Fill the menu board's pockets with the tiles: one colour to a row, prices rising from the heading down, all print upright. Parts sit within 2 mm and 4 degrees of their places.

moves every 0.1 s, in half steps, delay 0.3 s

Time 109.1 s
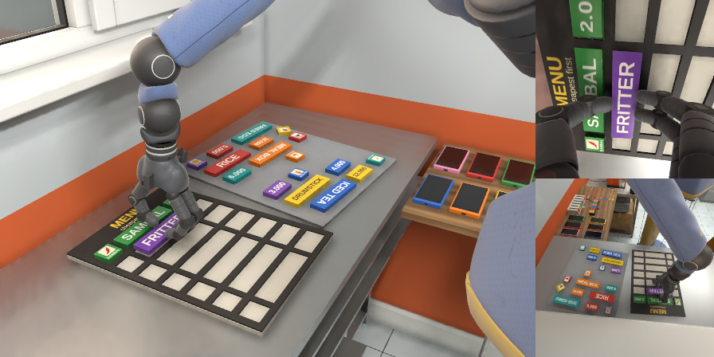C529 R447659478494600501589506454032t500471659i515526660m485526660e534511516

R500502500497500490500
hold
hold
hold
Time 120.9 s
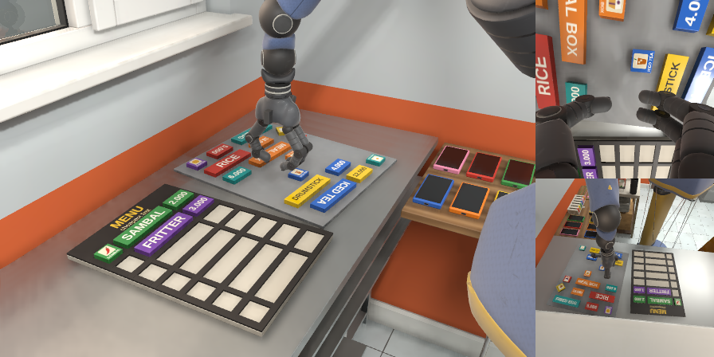C529 R509649537500600500585500448038t500469659i515530660m485529660e573475514

R521508512
R510504505
R504500499
hold
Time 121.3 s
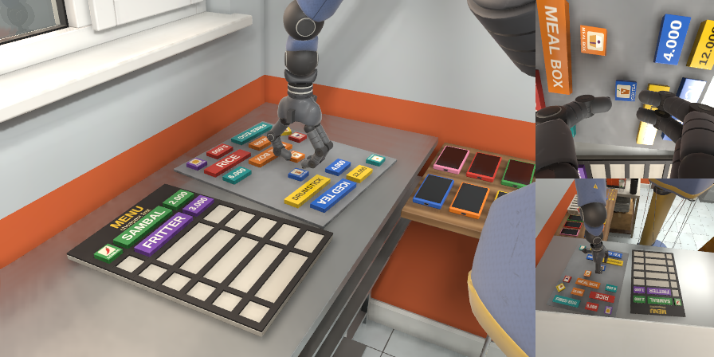C529 R520652544500600500585500447038t500469659i515530660m485529660e577474513

hold
hold
hold
R499498498
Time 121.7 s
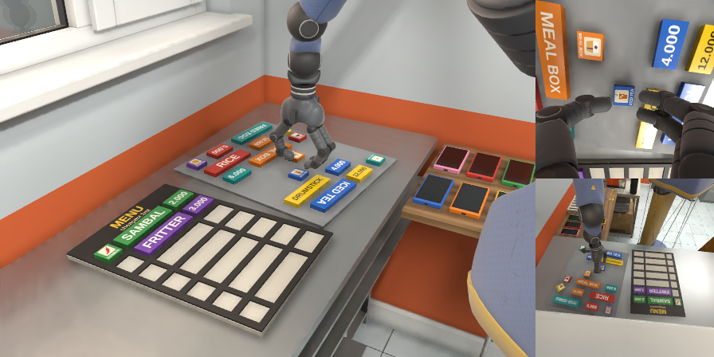C529 R522653545500600500585500447038t500469659i515530660m485529660e577474513

R497498497
hold
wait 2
R501506497
R499516498
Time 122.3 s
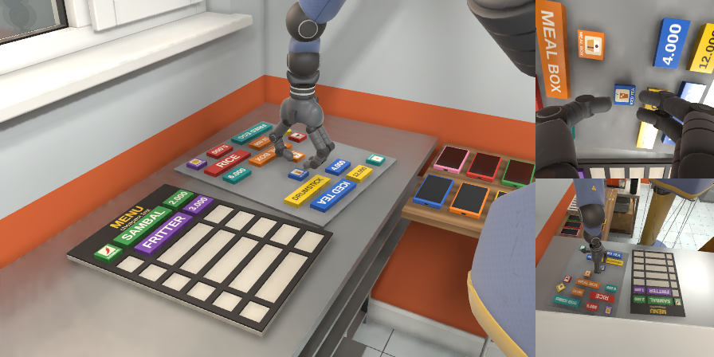C529 R521653545500600500585500447038t500469659i515530660m485529660e576475513

R499524498
R499526496
R499522498
R501514497
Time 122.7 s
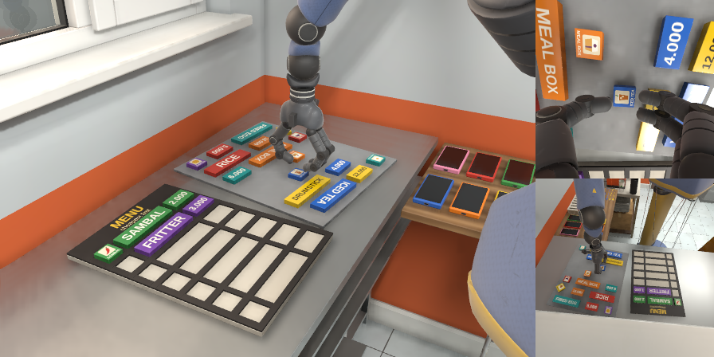C529 R521656545500600500585500447038t500469659i515530660m485529660e576476514

R501506497
hold
hold
Rt500506500i500496500m500495500
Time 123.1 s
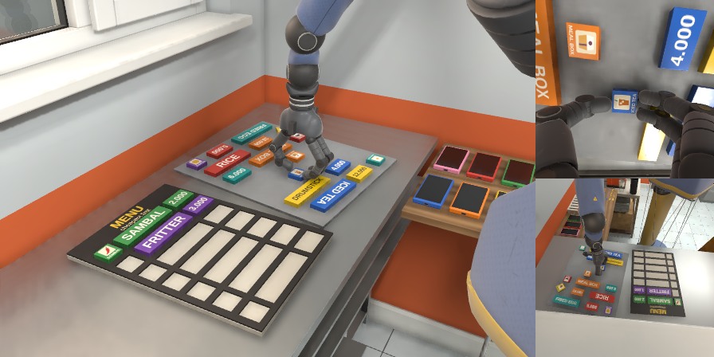C529 R521660545500600500585500447038t500469659i515530660m485529660e573479515

Rt500507500i500495500
Ri500495500m500495500
Rt500500499i500499499m500499499
Rt500502497i500498498m500497498
Rt500504497i500496498m500496498
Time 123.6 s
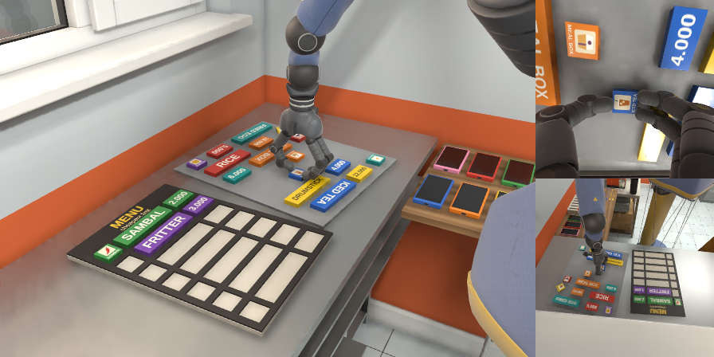C529 R521660545500600500585500447032t500473659i515527660m485527661e573479515

R499496498t500505497m500495498
R499488498t500506498
R501480497i500496499
R498476494e508500499
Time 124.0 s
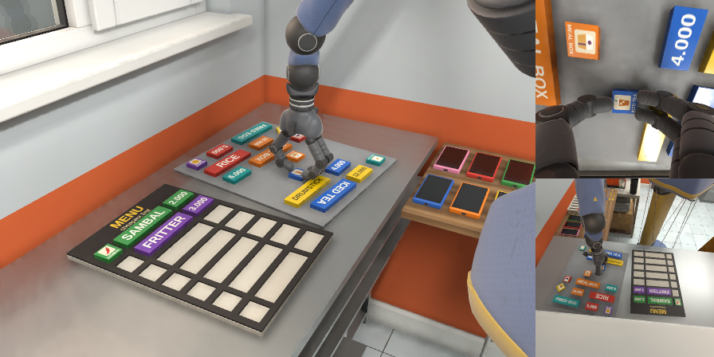C529 R521661545500600500585500447032t500472659i515527660m485526660e573479515

R492476488
R483476474
R473480461502500499500
R459484444503498501500
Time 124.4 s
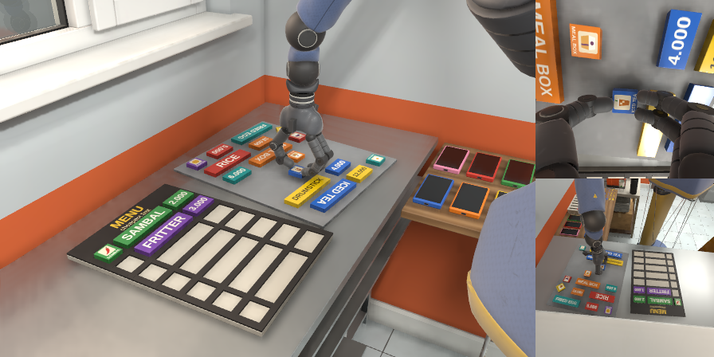C529 R521658545500600500585500447032t500472659i515527660m485527660e575478515

R447486429
R437488417e473518507
R430492407502498499500e470528510
R427494404e464534512
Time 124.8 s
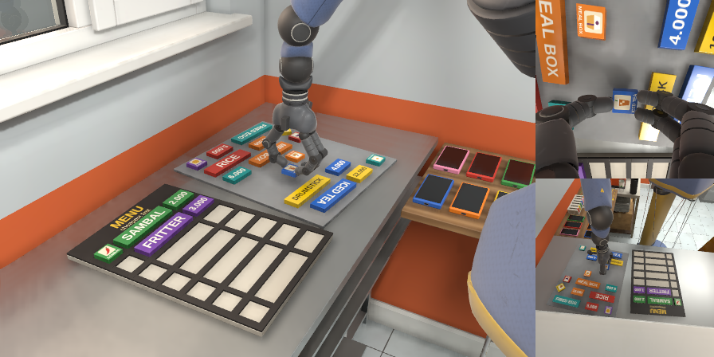C529 R515654537500600501585501447032t500472659i515527660m485527660e575476514

R426496402502496499500e458538512
R427498404
R429498403501498502500
R429498405501498502500
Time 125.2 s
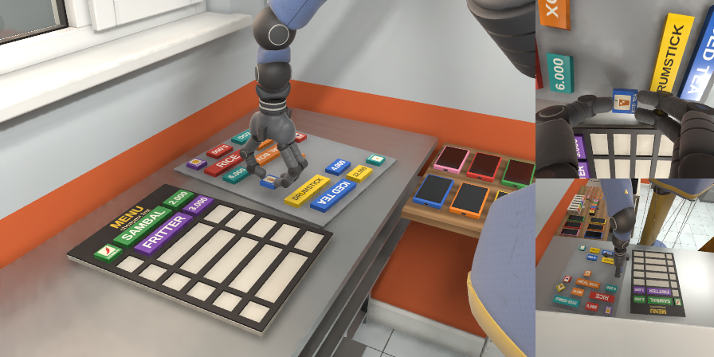C529 R501652519500600502585501448032t500472659i515527660m485527660e570479515

R431498403
R429498403502498499500
R428498401503496501500e432570505
R429498403e434574503
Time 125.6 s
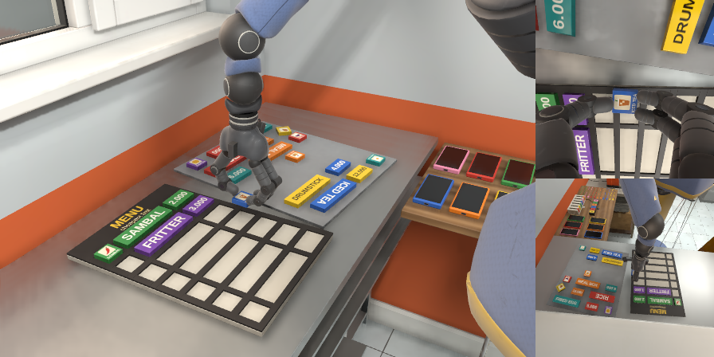C529 R486652499499600503586503450032t500472659i515527660m485527660e560487517

R429496403503498501500e430576499
R429498403502498499500
R431498403502498499500
R435498410502498499500
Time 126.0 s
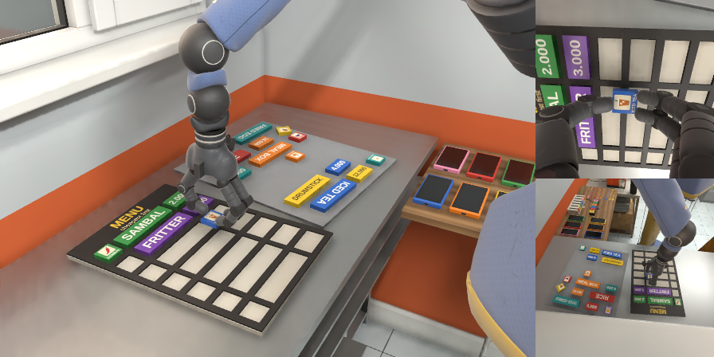C529 R471653479498600504587503452032t500472659i515527660m485527660e547500518

R442498420503498501500
R454498437503498501500
R467500450
R476498466
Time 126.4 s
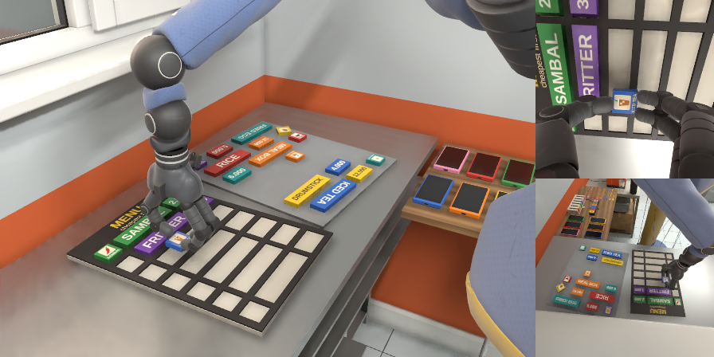C529 R456653460499600505588504453032t500472659i515527660m485527660e531516516

R487498479
R494498489
hold
hold
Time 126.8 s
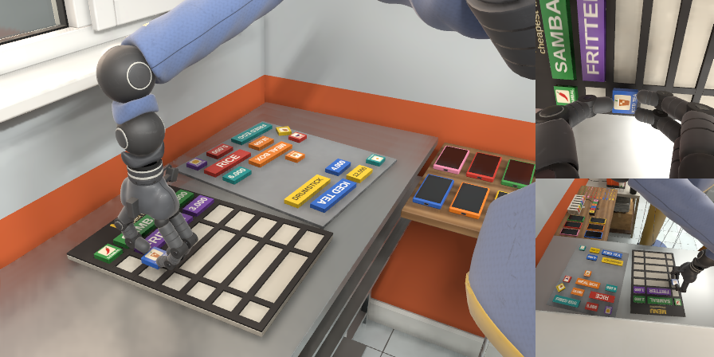C529 R448653449498600506589504454032t500472659i515527660m485527660e521526512

hold
hold
hold
R506496498
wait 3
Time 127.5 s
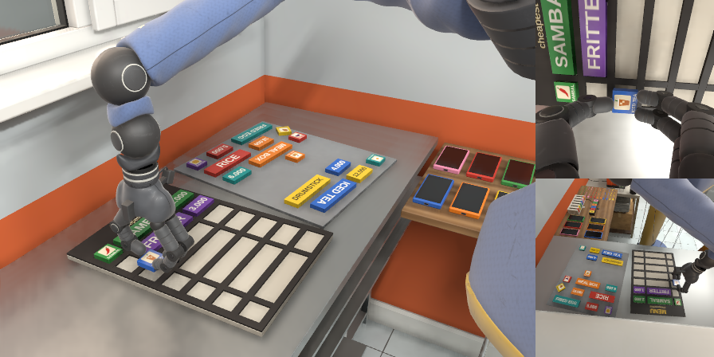C529 R446653447498600506589505454032t500472659i515527660m485527660e519527512

R500506500
R496516501
R496520501
R500516500
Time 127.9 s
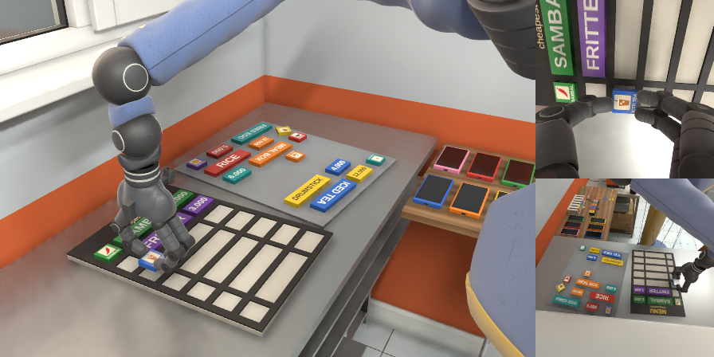C529 R447653447498600506589505454032t500472659i515527660m485527660e520527512

R504510499
R503506497
R503502497
R504502494498498501500
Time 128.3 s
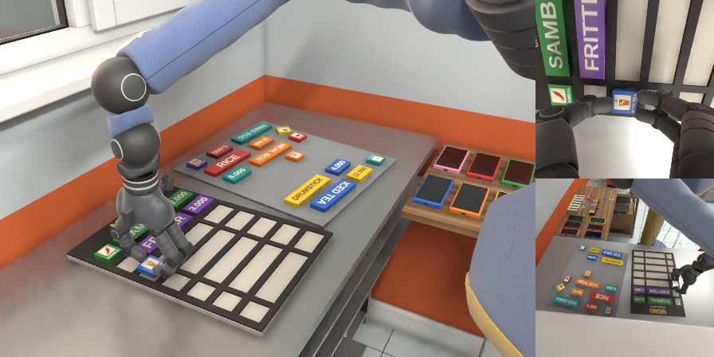C529 R446658448498600506589504454032t500472659i515527660m485527660e519528511

R503502497493498498500
R503502501488500495500
R501500502491500497500
hold
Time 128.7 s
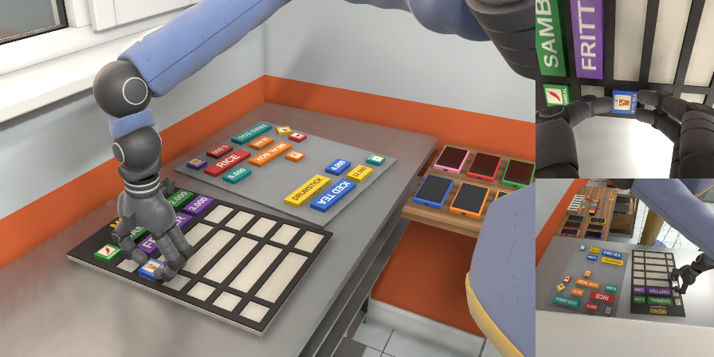C529 R446659447498600505589504454032t500472659i515526660m485526660e518529511

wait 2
Rt500503498i500498499m500498499
R504494499t500499500i500499500m500499500
R504488499t500498500i500502500m500502500
R504482499t500497500i500503500m500503500
R507474502
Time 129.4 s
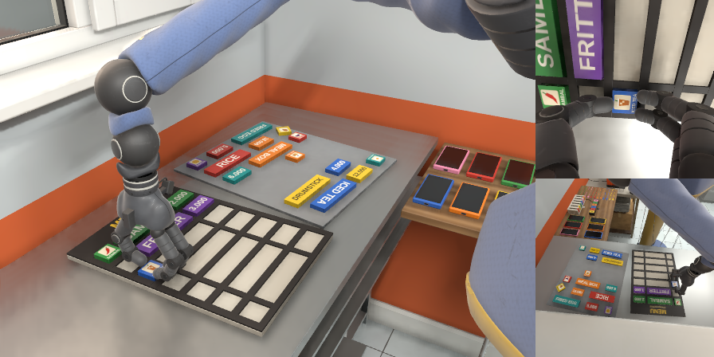C529 R446660448500600500589500454032t500472659i515526660m485526660e520527512

R513466508
R526464517500502500500
R542466526
R560472542500504500500
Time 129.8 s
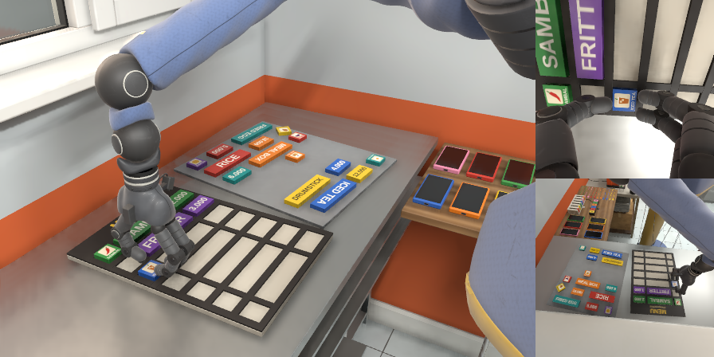C529 R447657448500600500589500454037t500469659i515529660m485529660e521526512

R577478555500504500500
R591482567500504500500e588420518
R601486572498504501500e597416513
R606492575498506501500
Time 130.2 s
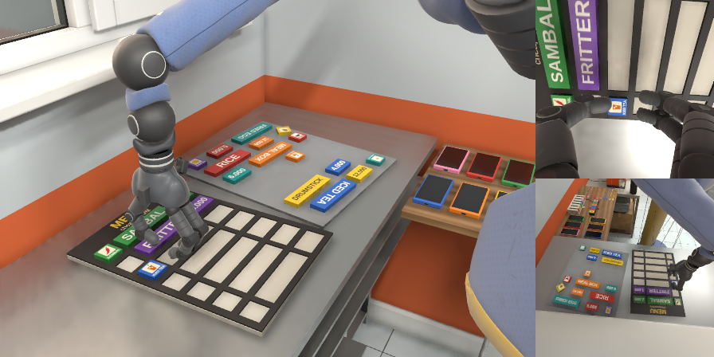C529 R455651454500600501588500453038t500469659i515529660m485529660e530517515

R606496575500506500500
R602496576500506500500
R604496576e577430490
R605496577500504500500e580436489
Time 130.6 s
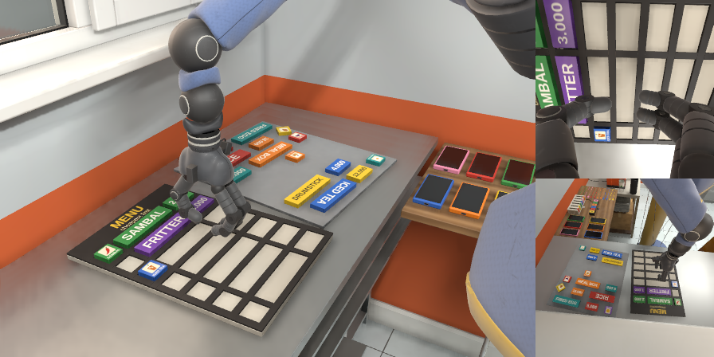C529 R475648469500600500586500450038t500469659i515529660m485529660e548499518

R604498576500506500500e573442487
R604498576500506500500e568446484
R604498576500506500500e562454482
R602500576500506500500e560460483
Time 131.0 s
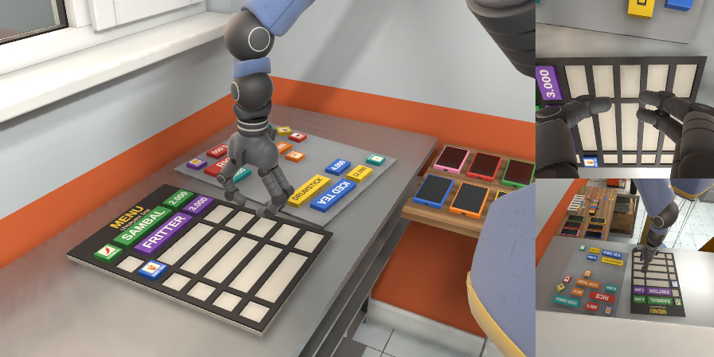C529 R496648485500600501585501447038t500469659i515529660m485529660e566483516

R602502574500506500500e551468483
R596506570e546478487
R585508563500504500500
R569512549500504500500
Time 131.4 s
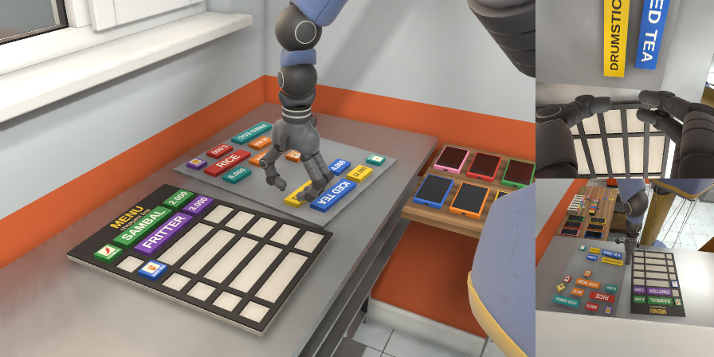C529 R518648502500600500582500443038t500469659i515529660m485529660e580472512

R553512540
R535512524
R521510514
R509504503499502498500
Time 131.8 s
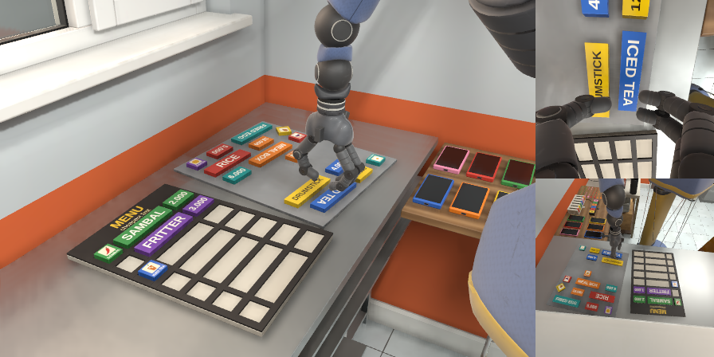C529 R536651515499600500580501441038t500469659i515529660m485529660e589467509

hold
R499498498
R499498498502500499500
hold
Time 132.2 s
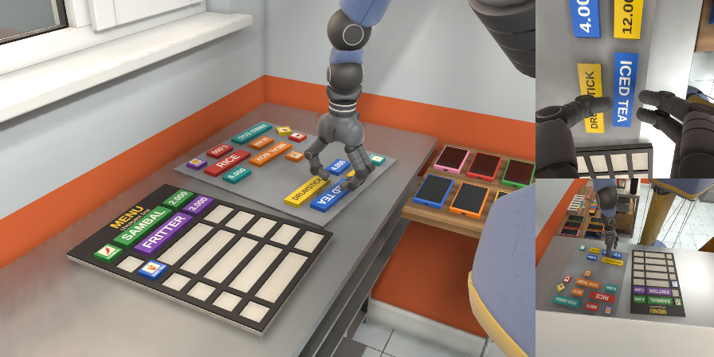C529 R541653519500600500580500440038t500469659i515529660m485529660e590467509

hold
hold
hold
hold
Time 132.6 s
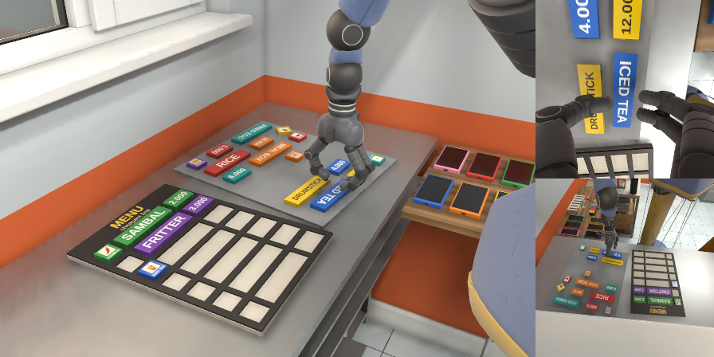C529 R541653519500600500580500440038t500469659i515529660m485529660e589467509

R497498497
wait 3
R499506498
R500516500
R500524500e490532514
R498526501
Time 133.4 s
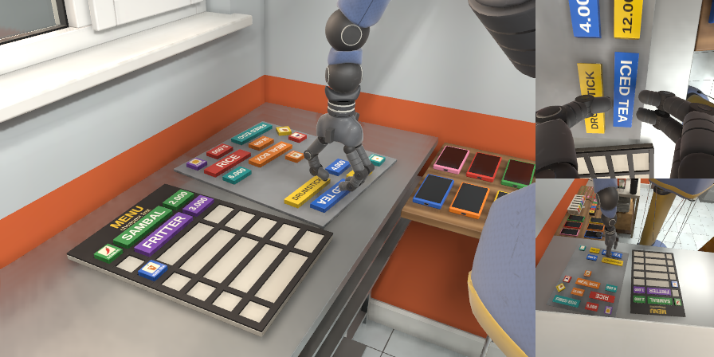C529 R541653519500600500580500440038t500469659i515529660m485529660e589467510

R497522497
R499516496
hold
R499500498
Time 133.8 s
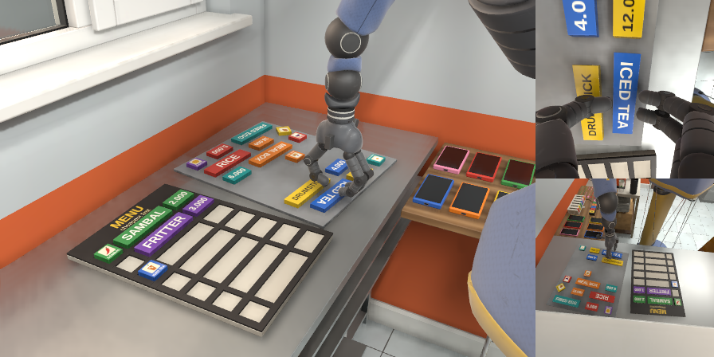C529 R541658520500600500580500440038t500469659i515529660m485529660e588472511

hold
hold
Rt500507500i500495500m500495500
hold
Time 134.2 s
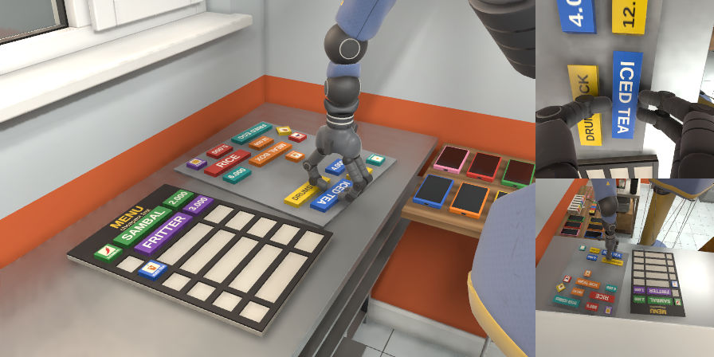C529 R541661520500600500580500440038t500469659i515529660m485529660e586473512

Ri500495500m500495500
R501498497t500500499i500499499m500499499
Rt500503497i500498498m500497498
Rt500505496i500496498m500496498
R499494498t500506497
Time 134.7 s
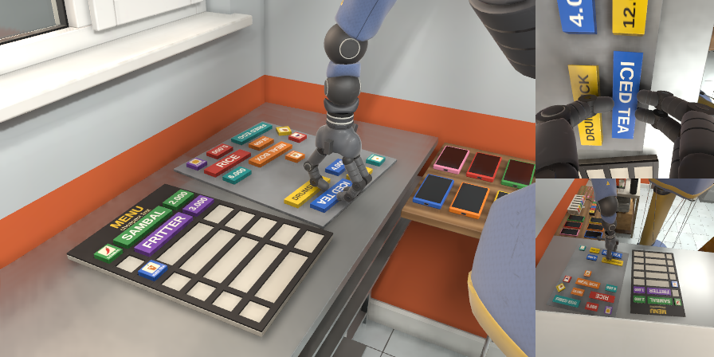C529 R541660520500600500580500440032t500472660i515527661m485527661e586473512

R499484498
R499478496
R494474494501506502500
R486476488501514502500
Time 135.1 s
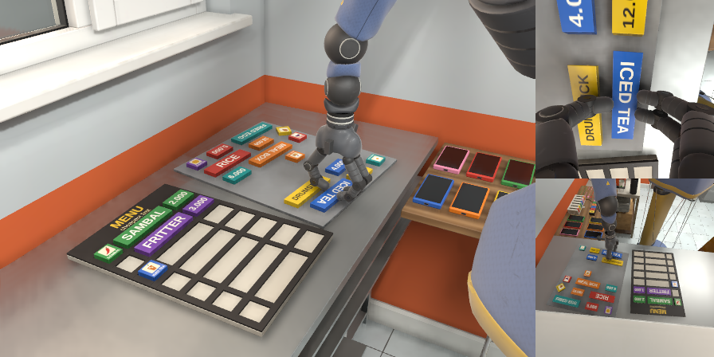C529 R541660520500600500580500440032t500472659i515527660m485526660e586473512

R475476483500526500500
R461480477498540501500e502516506
R448484469498554501500e501526510
R435488460498566501500e490532514
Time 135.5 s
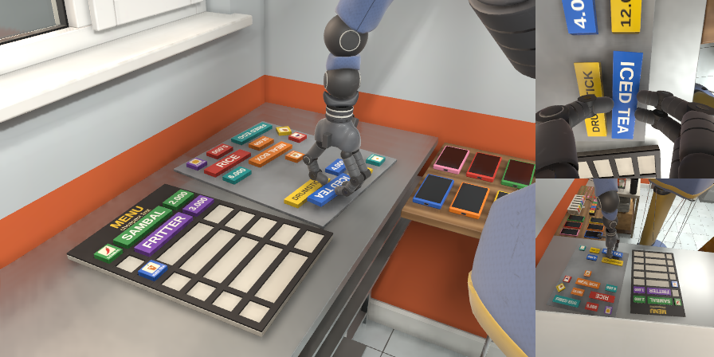C529 R539656518499600500575501434032t500472659i515527660m485527660e589470511

R426490454500574500500e480538517
R421492452500580500500e477546520
R419494451499584503500e473552519
R419496451499584503500e464552520
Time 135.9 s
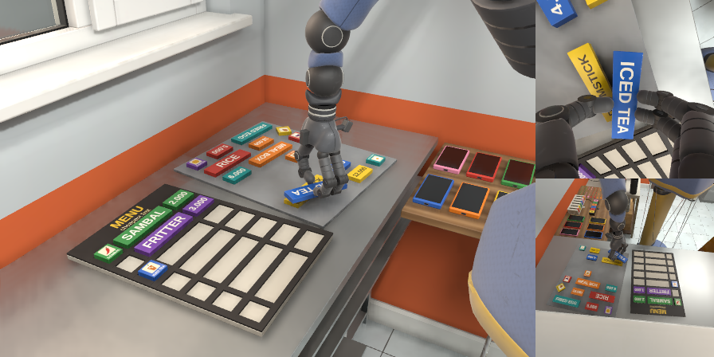C529 R528653512499600500542500409032t500472659i515527660m485527660e589473512

R419498453498584501500e458554520
R419498451496584501500e456554519
R421498452496582501500e448552515
R421496452497582503500e447552513
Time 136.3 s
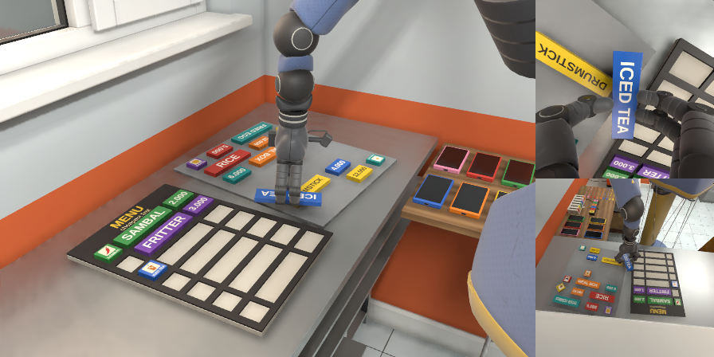C529 R511652502498600501483500401032t500472659i515527660m485527660e585482515

R419496451499584503500e443554512
R419496451497584503500e438554510
R421498452496584501500e433552507
R421496452496584501500e437550506
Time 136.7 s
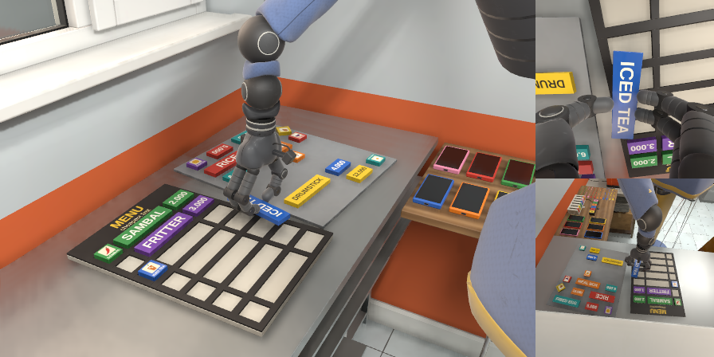C529 R494652492497600500430498429032t500472659i515527660m485527660e575493519

R421498452497584503500
R424498455497580503500
R431498457497574503500
R443498462496562501500
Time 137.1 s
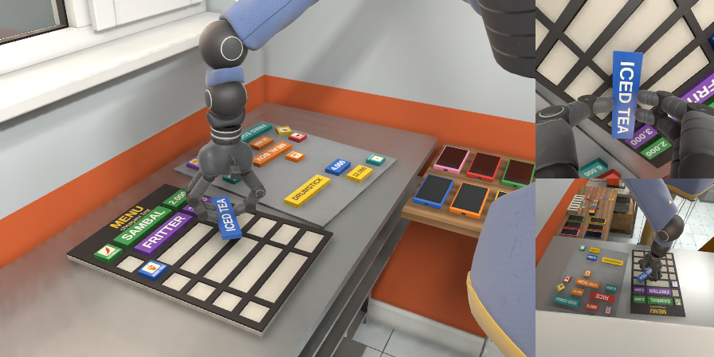C529 R477652482496600501402496482032t500472659i515527660m485527660e563503520

R454498469496552501500
R466498479499538503500
R481498485501524502500
R491496492500512500500
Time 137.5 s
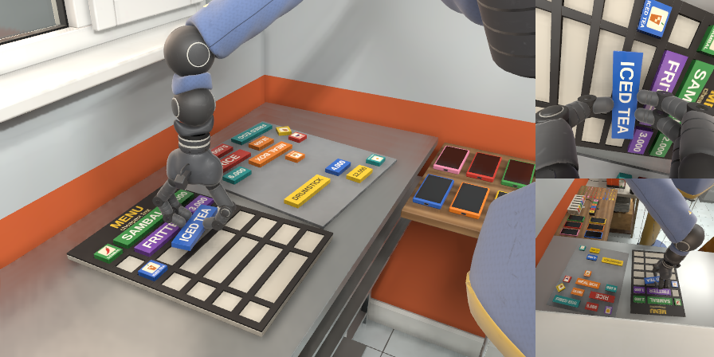C529 R462653474495600501405495531032t500472659i515527660m485527660e550511520

R499496496
hold
R501496497501500502500
hold
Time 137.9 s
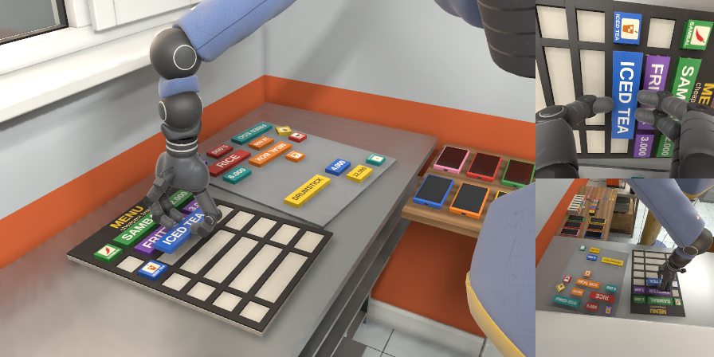C529 R458653472495600501411495546032t500472659i515527660m485527660e544514519

hold
R503508497
R505518496
R505522496503500501500
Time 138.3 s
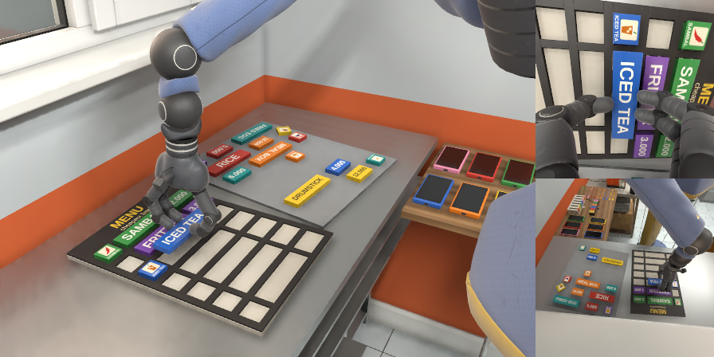C529 R458653471494600501411494546032t500472659i515527660m485527660e544514519

R504516499
R504510499
R502506499
R504502499
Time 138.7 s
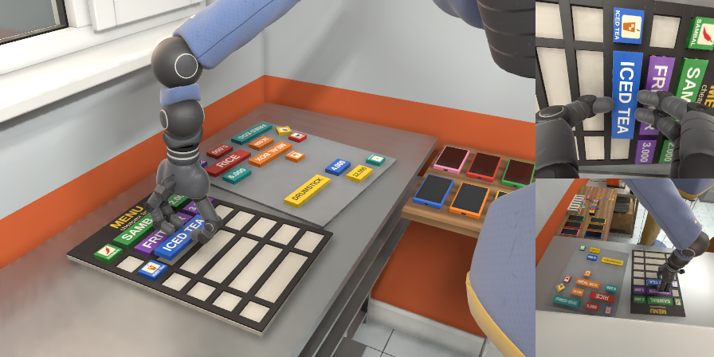C529 R458657471494600502411494546032t500472659i515527660m485527660e543514519

R504500501499500498500
R503500501498500494500
R499502498497500490500
hold
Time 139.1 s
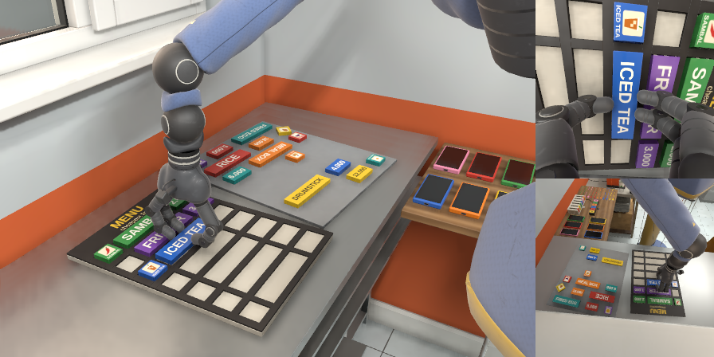C529 R459659471494600502411494546032t500472659i515527660m485527660e542515518

hold
hold
Rt500503498i500498499m500498499
R502494499t500499500i500499500m500499500
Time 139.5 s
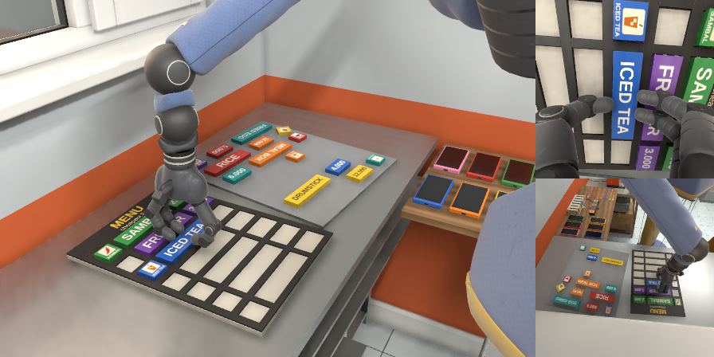C529 R459660471499600501411499546032t500472659i515527660m485527660e539516518

R502490499t500498500i500502500m500502500
R504482499t500497500i500503500m500503500
R507472502
R513466508500502500500
R526464521e538488507
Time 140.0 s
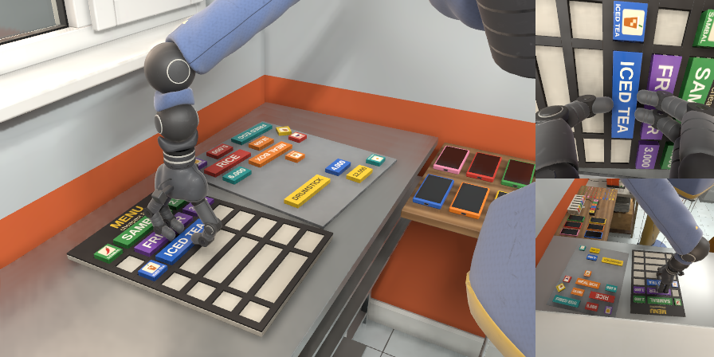C529 R459659471499600501411499546034t500471659i515527660m485527660e539516518

R540466533
R556472551500502500500
R573478565
R586482577499504498500e594456505
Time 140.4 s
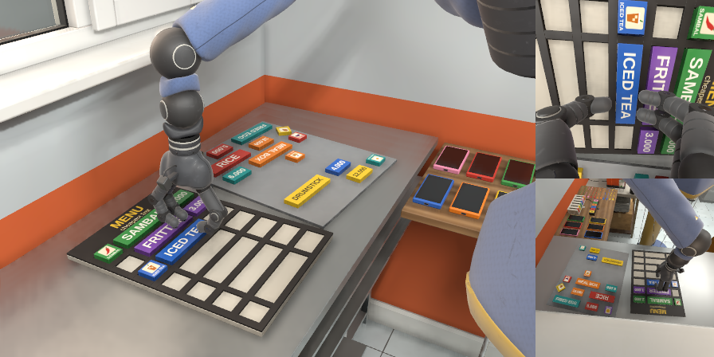C529 R462653475499600501412499547038t500469659i515529660m485529660e545514519

R595486585500504500500e594456499
R599492590500504500500e597456496
R598496588500504500500e590456492
R599496590500504500500e587458489
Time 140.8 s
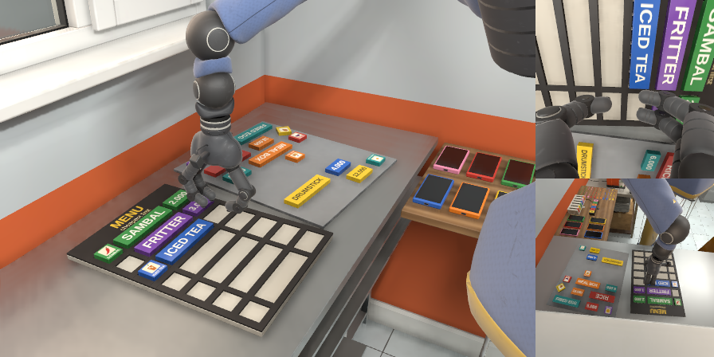C529 R477649489499600501413499549038t500469659i515529660m485529660e562505520

R599496590500504500500e580464487
R597498591500504500500e571468485
R599498590500504500500e562472484
R599498590500504500500e562478484
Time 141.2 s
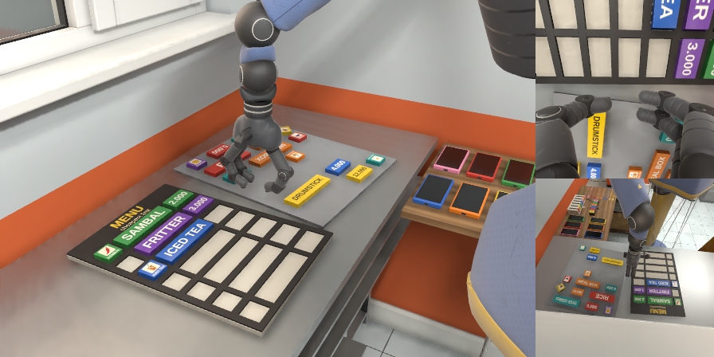C529 R498648508499600501414499551038t500469659i515529660m485529660e582496519

R599498590500504500500e556482484
R599500590500504500500e546486485
R595502587501504497500e536490488
R588504583502504499500
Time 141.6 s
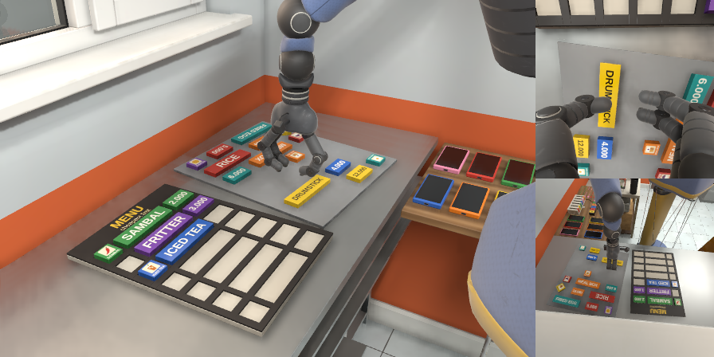C529 R518648527499600500415499553038t500469659i515529660m485529660e598489515

R578508571
R563512557500502500500
R548514545
R533512529501502497500
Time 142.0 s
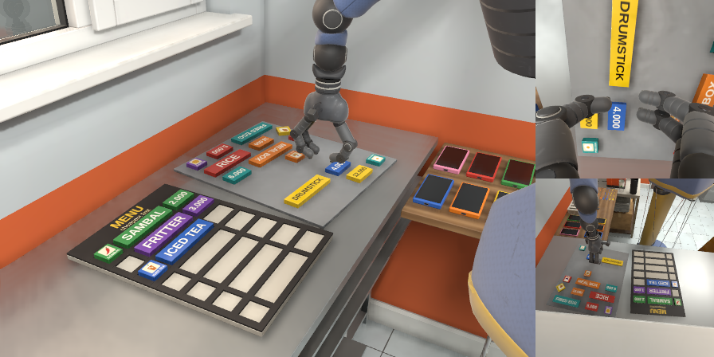C529 R538649546499600500417499556038t500469659i515529660m485529660e608485512

R520508517
R508504506
hold
hold
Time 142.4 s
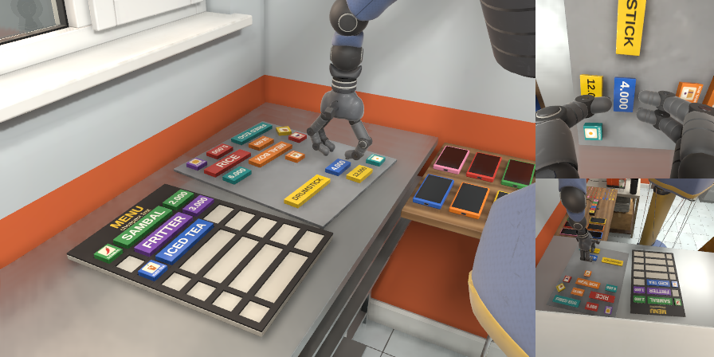C529 R547653555500600499418500557038t500469659i515529660m485529660e611486511

hold
hold
hold
R497496497
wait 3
